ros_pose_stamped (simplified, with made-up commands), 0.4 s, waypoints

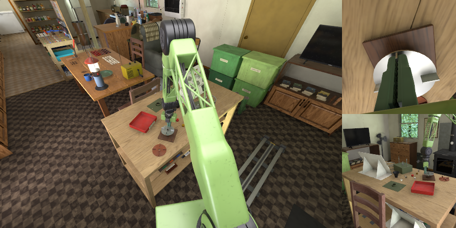R 763 94 54, 0 0 -100, -41 -91 0, 2. Base. Head -8 43. Camera 22 183 892, 72 -10 -68, -14 -99 0
pose: {position: {x: 0.7632, y: 0.0940, z: 0.0542}, orientation: {x: -0.977, y: 0.212, z: -0.001, w: 0.002}}
gripper: {position: 0.0019}
base: {forward: 0.0000, left: 0.0000, turn_left: 0.000}
head: {pan: -0.140, tilt: 0.752}

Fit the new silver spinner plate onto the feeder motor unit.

pose: {position: {x: 0.8398, y: -0.0058, z: 0.1471}, orientation: {x: -0.997, y: 0.073, z: -0.001, w: -0.001}}
gripper: {position: 0.0000}
head: {pan: -0.142, tilt: 0.751}
